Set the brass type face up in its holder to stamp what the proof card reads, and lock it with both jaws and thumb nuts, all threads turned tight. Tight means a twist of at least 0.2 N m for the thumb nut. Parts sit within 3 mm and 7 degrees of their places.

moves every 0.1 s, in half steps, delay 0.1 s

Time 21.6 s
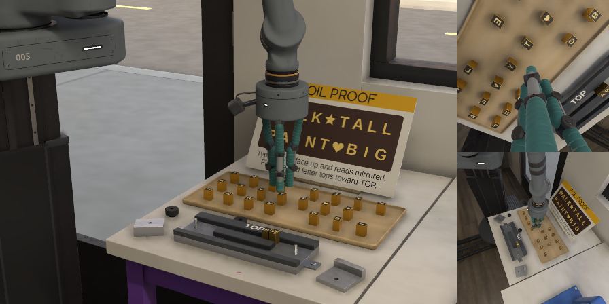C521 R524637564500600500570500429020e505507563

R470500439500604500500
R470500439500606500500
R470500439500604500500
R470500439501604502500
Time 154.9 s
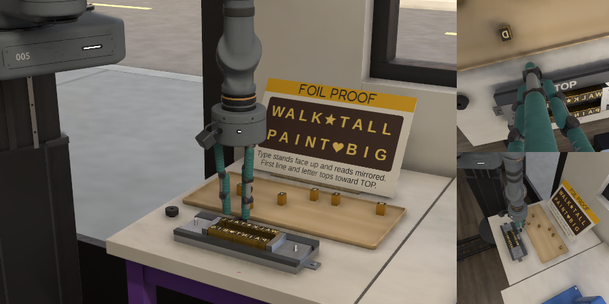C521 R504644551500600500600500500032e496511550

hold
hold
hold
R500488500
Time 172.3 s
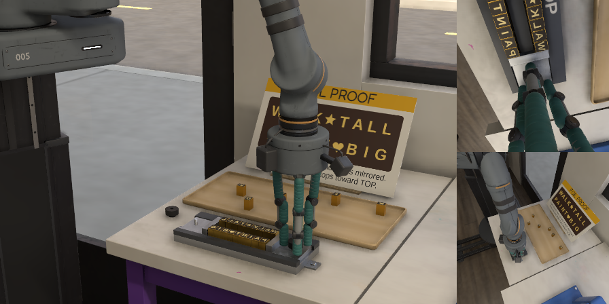C521 R528645516500600500501500600031e504517527

R499500503500470500500
R500500500500442500500
R500500500498416501500
R500500500500396500500
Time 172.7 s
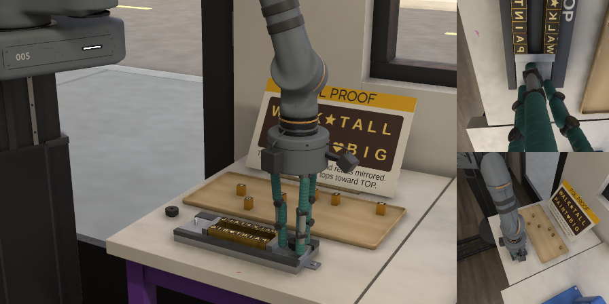C521 R528645516500600500470500595031e504517527

R498500501500388500500
R500500500500388500500
R500500500500388500500
R500500500500390500500
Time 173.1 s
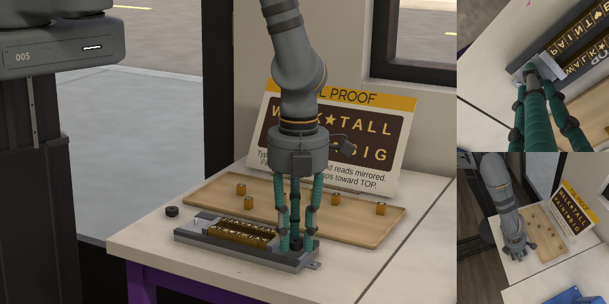C521 R528645516500600500409500541031e503517526

R500500500500388500500
R500500500500388500500
R500500500500388500500
R500500500498388501500
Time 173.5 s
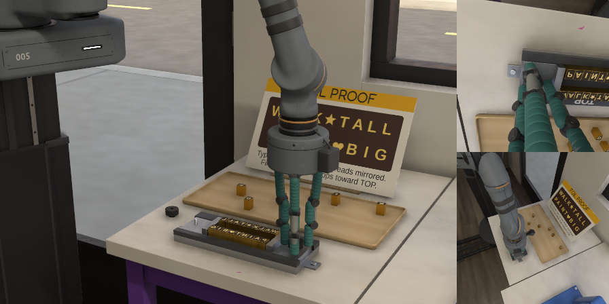C521 R528645516500600500409500457031e502518525

R500500500498388501500
R501500502500388500500
R500500500500388500500
R500500500500388500500
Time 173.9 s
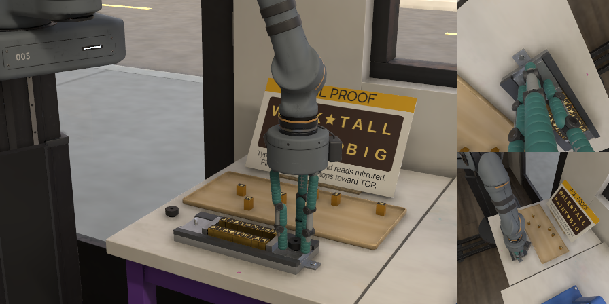C521 R528645516500600500473500404031e501518525

R500500500501386502500
R500500500500386500500
R500498500500388500500
R500498500498388501500
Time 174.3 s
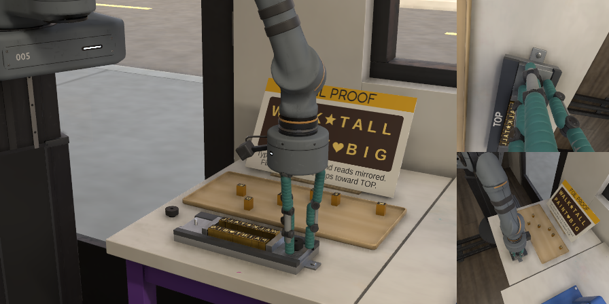C521 R528645516500600500556500417031e500519524

R500500500498388501500
R500502500500388500500
R500500500500388500500
R500500500500388500500
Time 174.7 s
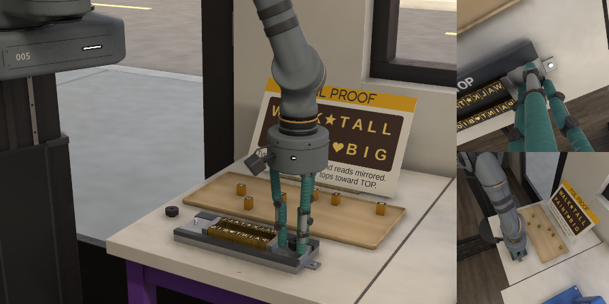C521 R528645516500600500599500488031e499519523

R500500500498388501500
R500500500498396501500
R501500502500436500500
R500500500500478500500
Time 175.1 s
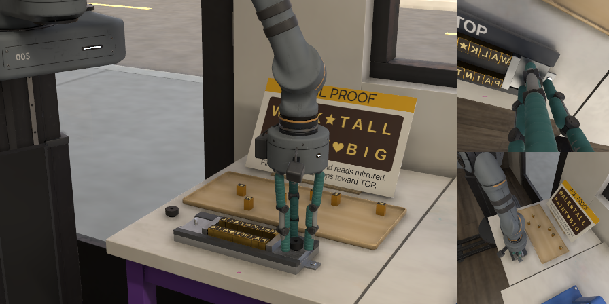C521 R528644517500600500578500562031e498520523

hold
hold
R500500500500530500489
R500500500502562499500
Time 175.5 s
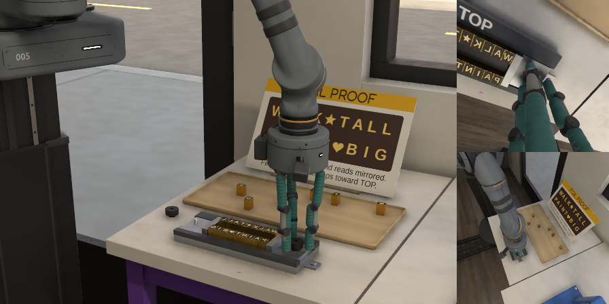C521 R528644516500600500578500563031e498520523

R500500500502586499500
R500500500500602500500
R500500500500610500500
R500500500502612499500
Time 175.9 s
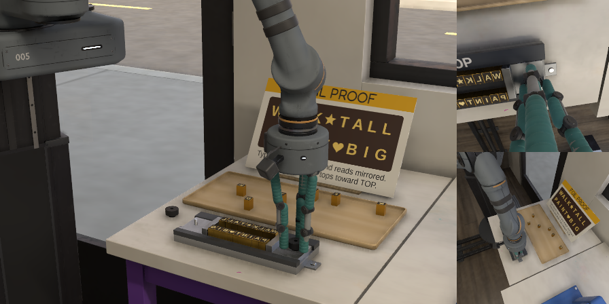C521 R528644516500600500600500499025e498519523

R501500502502612499493
R501500502503608501504
R501500502502582499500
R501500502502552499500
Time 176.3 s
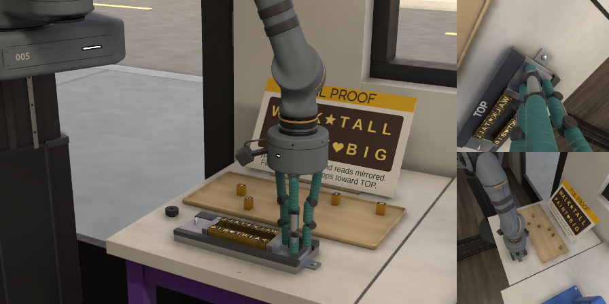C521 R528645516500600500568500427024e500519524

R501500502502540499500
R501500502502538499500
R501500502502536499500
R501500502502542499500
